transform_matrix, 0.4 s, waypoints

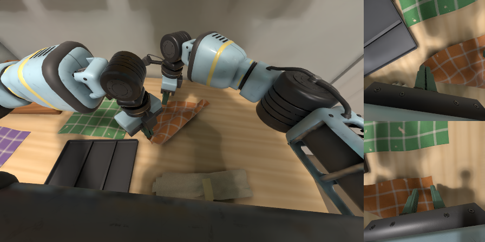R 579 108 50, -4 26 -96, 100 10 -1, 31. L 405 131 67, -2 0 -100, 81 -58 -1, 2. Base. Head 5 55. Camera 208 6 429, 57 5 -82, 9 -100 0
right matrix: -0.091 0.995 -0.036 0.579 0.960 0.097 0.262 0.108 0.264 -0.011 -0.965 0.050; gripper: 0.031
left matrix: 0.581 0.814 -0.016 0.405 0.814 -0.581 -0.004 0.131 -0.013 -0.010 -1.000 0.067; gripper: 0.002
base: 0.000 0.000 0.000
head: 0.087 0.960

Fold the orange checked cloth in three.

right matrix: -0.070 0.997 -0.032 0.576 0.957 0.076 0.281 0.138 0.283 -0.011 -0.959 0.027
left matrix: 0.580 0.815 -0.016 0.405 0.815 -0.580 -0.005 0.131 -0.013 -0.010 -1.000 0.067; gripper: 0.000
